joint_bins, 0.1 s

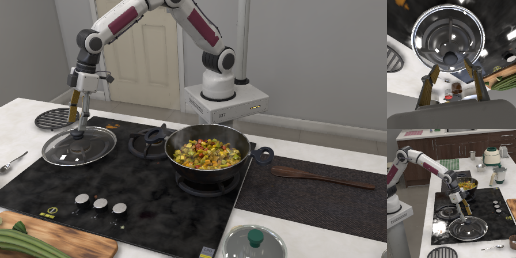R joints 75 35 81 0 43 0, 191 -651 118, 9 -34 -93, 97 25 1, 74. Camera 1316 -720 690, -79 36 -50, 42 91 -2

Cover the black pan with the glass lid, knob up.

128 130 130 128 124 128 132
